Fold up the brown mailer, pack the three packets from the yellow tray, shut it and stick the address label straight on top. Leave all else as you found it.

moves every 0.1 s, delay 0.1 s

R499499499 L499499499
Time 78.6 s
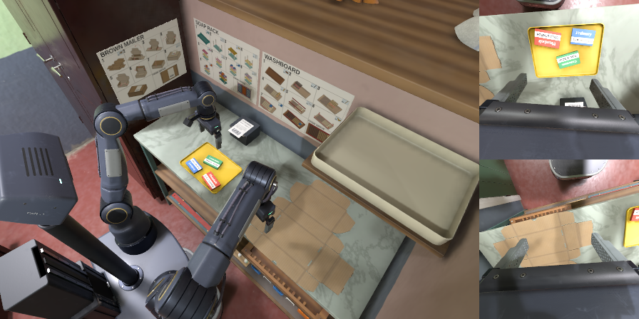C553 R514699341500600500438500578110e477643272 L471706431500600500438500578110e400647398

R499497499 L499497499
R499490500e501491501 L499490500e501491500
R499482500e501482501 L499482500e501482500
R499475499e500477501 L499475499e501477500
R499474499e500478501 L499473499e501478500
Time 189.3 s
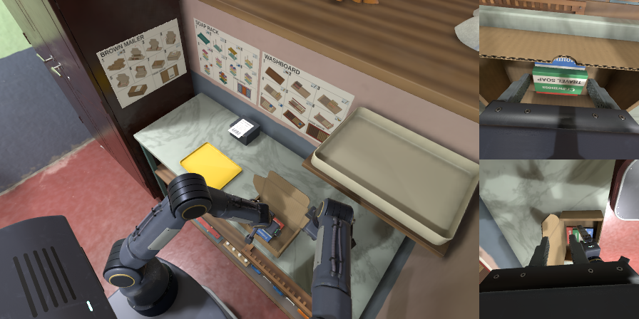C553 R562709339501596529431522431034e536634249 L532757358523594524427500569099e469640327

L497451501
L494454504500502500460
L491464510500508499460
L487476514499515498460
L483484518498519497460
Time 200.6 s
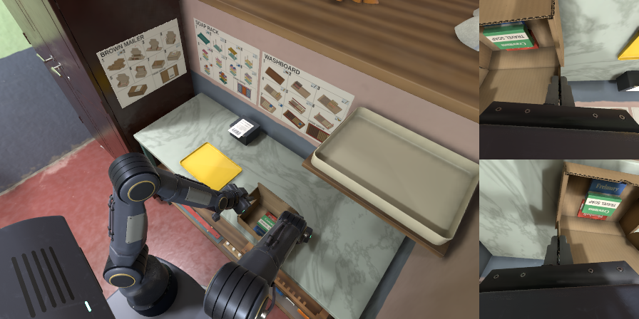C553 R552726341526591533416505553002e500627270 L514733377554571545439496579002e443627330

R495501502504518503500 L505503494497483496500
R495501501504517502500 L504504494498484496500
R494504498506513499500 L501507494503489493500
R493507495509508495500 L497510494508495491500
R492509493511504491500 L495512495511499489500
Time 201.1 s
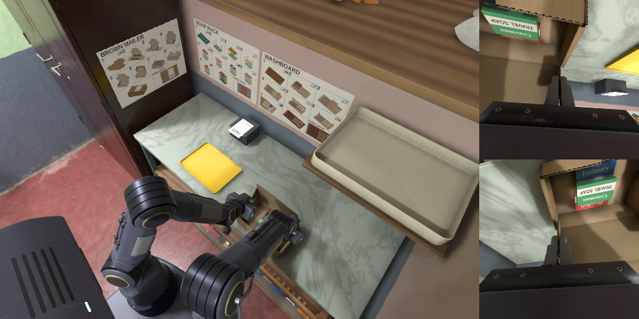C553 R549727342534588533435497576002e489628275 L515734374547566559420503560002e454628318

R491510491511500489500 L495512495511501490500
R492511490511498488500 L495513496512502490500
R493512490511497486500 L495513496513503490500
R494512491510496486500 L495513497513503491500
R495511492509496487500 L496512497512503493500
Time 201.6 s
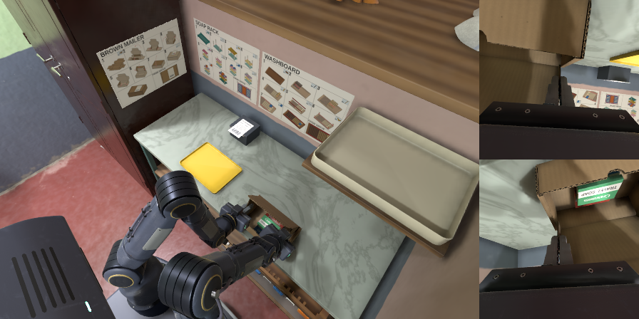C553 R545733338551570551434494575002e479630277 L513739372560539570423506563002e468639326

R497507495506497491500 L497508498508502496500
hold
L499502499
hold
R499499500500500501514
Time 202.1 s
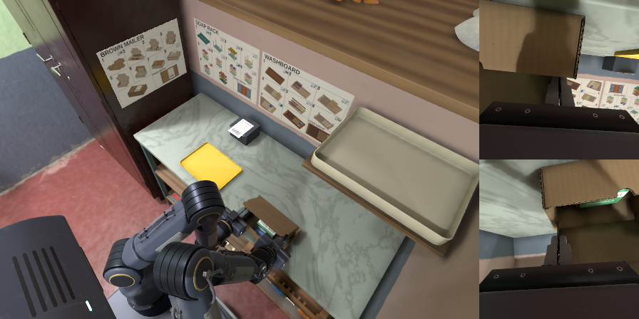C553 R544736336557557559430497572002e475635284 L512742372565525572425503567002e479649327

hold
R498498498
R491491491500499501500
R485483484501497501538
R484480483500494502500
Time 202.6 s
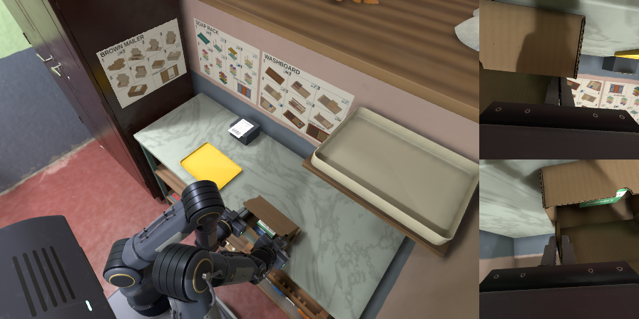C553 R543735335556558559430496571016e475633281 L512742372565525572425503567002e479649327

R487482485498490502500
R492485489495486502500
R495488491493483501500
R496488493492482500500
R496488493492482500500
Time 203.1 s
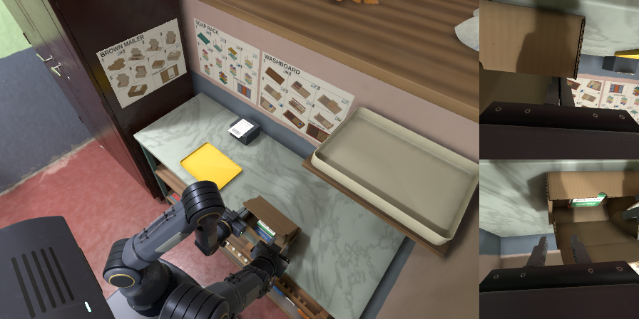C553 R537726328539564566415498553040e490621254 L512742372565525572425503567002e479649327

R496488494492483500500
R497488495491483500500
R497489497491484499500
R498489499491486497530
R497488502490487496500
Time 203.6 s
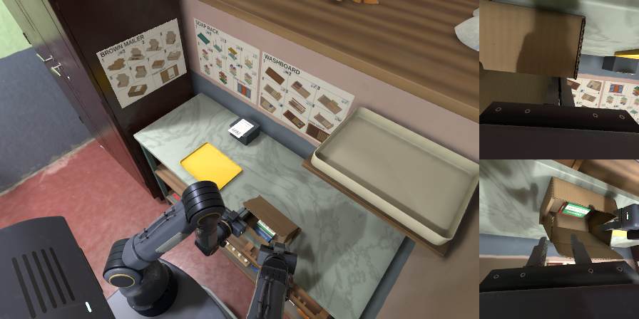C553 R536720325520574564403505524040e508621234 L512742372565525572425503566002e479649327

R497486505489487497500
R497486508488487497500
R497487511487487496500
R497488513487486496500
R498488514488486497500
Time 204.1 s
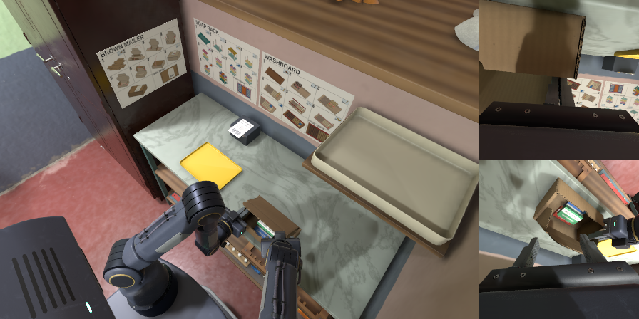C553 R535714329512585552401514501070e512622234 L512742372565525572425503566002e479649327

R498488514488486497500
R498489514488486497500
R498490514488485497500
R497492515488485498500
R495493519488485499500
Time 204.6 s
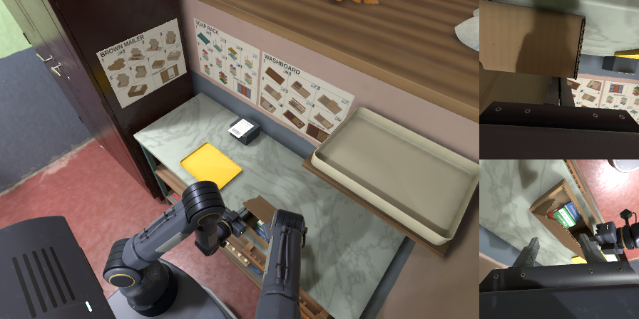C553 R535708336505594534406516471070e513623246 L512742372565525572425503566002e479649327

R493496523488485499500
R490501525489485499500
R488504528489485499500
R487505529489485499500
R487506527490485499500
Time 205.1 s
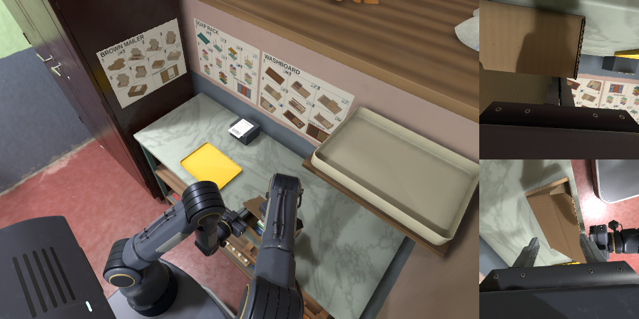C553 R530707351500599511420507441070e514630272 L512742372565525572425503566002e479649327

R489513521492488499500
R492518514494491499500
R495513507497495500500
hold
hold
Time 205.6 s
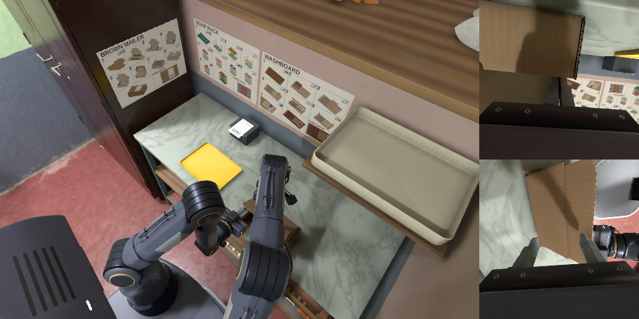C553 R526713359500600499431499428070e513637284 L512742372565525572425503567002e479649327

R495507496501500499505
R491516492501499499510
R491521492
R494524494501500500505e496500502
R498526497503500497500
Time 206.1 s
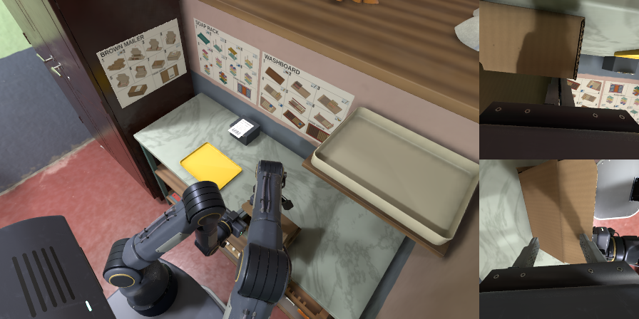C553 R523718357500600500432500427071e512636283 L512743371565525572425503567002e479650327

R500525499506500494484
R505522504510500491500
R508519508512500489474
R505511506509500491500
R501504502505500495489
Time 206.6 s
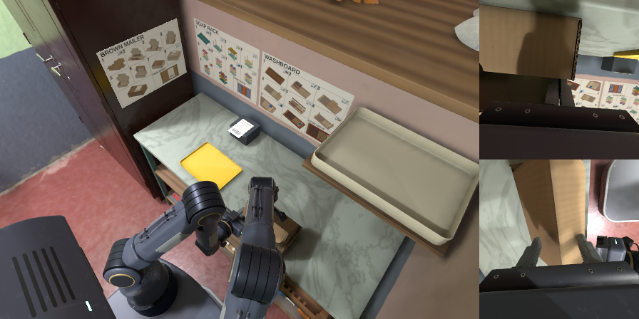C553 R525731358513598514433519428054e508634282 L512743372564526572425502566002e479649327

R498502498503500497500
R498501498503501498500
hold
R500500499501500499500
hold
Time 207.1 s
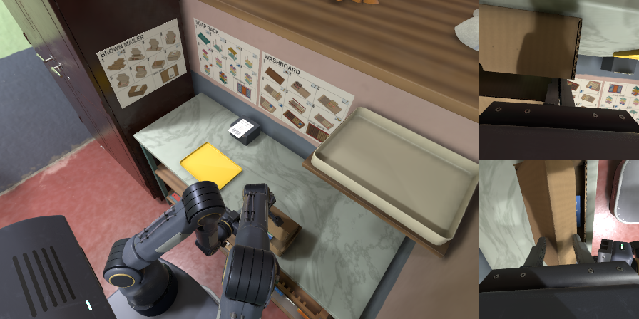C553 R524732358516597518433524429045e506633281 L512743372564526572425502566002e479649327

hold
L500499498499501499514
hold
hold
hold
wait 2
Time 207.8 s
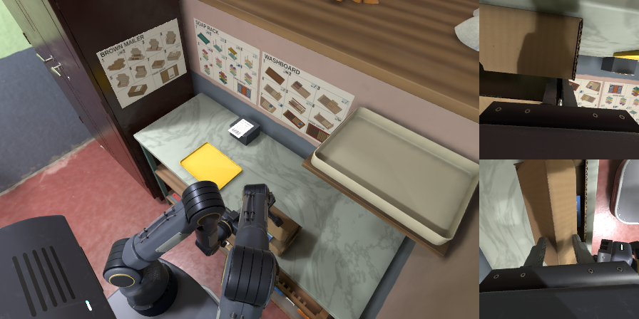C553 R524731358516597518434524429045e506633281 L512743372564526572425503566016e479649327

R500501500
hold
L498499498
L491499490
L483499481
L477499477
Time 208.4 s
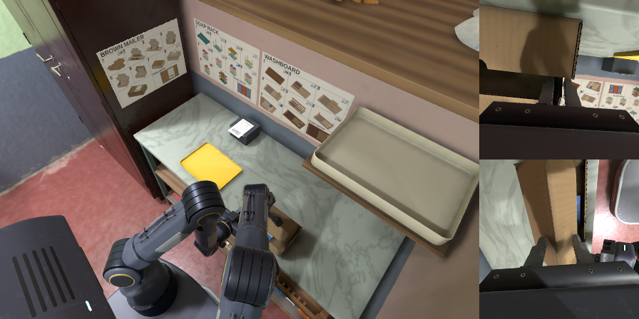C553 R524732358517597518434524429045e506633281 L510743369565526571425504566016e479650326

L473498479500500500514
L468495489498499497500
R500501499501501499500 L465491502494497494500
R499505498504501496500 L467488519491496491500
R497509496508500493500 L470486532488495488500
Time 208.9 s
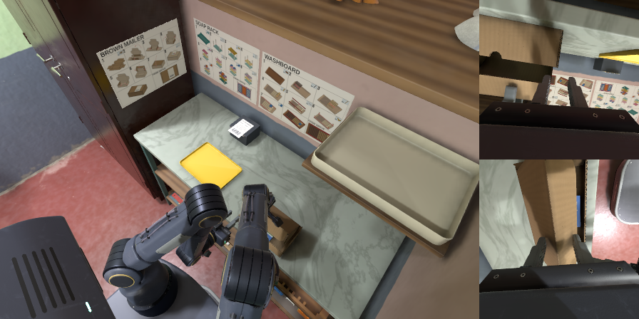C553 R524732357518597519434526430045e504632281 L494740364564527571424512564030e477649331

R496511496509500492500 L475488539487494486500
R496511496509500492500 L482490540487494487500
R497511496510500491500 L488493544487494487500e456483525
R497511496510500491500 L493495546487494487500e461488520
R497511496509501492500 L497497547487495487500e466492517
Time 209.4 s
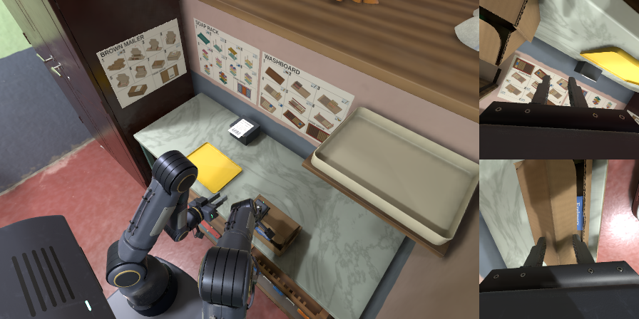C553 R522737356530589533439545435046e494631280 L484735383564529572424541551030e458641346

R498511496508500493500 L499497548487495486500
R497508496500499499500 L499497549487494486500
R497505496492498506504 L499497548486494487500
R499502496488498510500 L500497546486494488500
R499501495487499511509 L499497547487494487500
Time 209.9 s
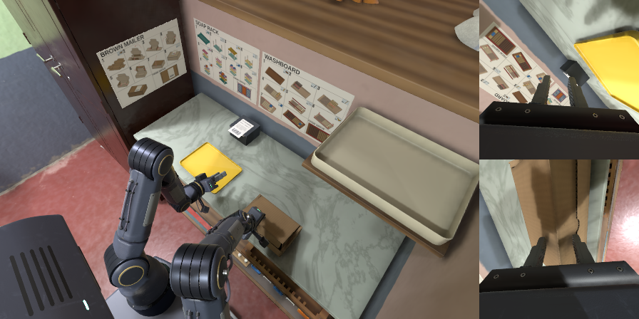C553 R521741355534586538442551437045e486632282 L484734409564530571434569530030e443639355

R498500495487500511500 L499497547487494486500
R497501496487500512500 L499497547487495487500
R497503495487500512500 L499497546487495487500e490511515
R497504495487499512510 L499497546487494487500
R497506496488499511500 L499497547487494487500
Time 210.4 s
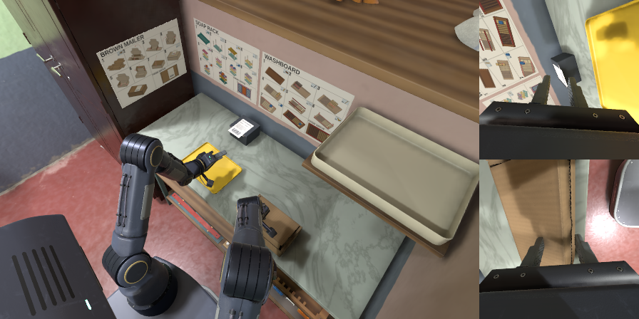C553 R520742353516597517435523428054e506634283 L483733435564532570451587504030e434643363

R497509496489500510500 L499497547487494487500
R497511496492500507500 L499497546487494487500
R498511497495500505500 L499497542488495487500
L499497527492496491500
L500499508
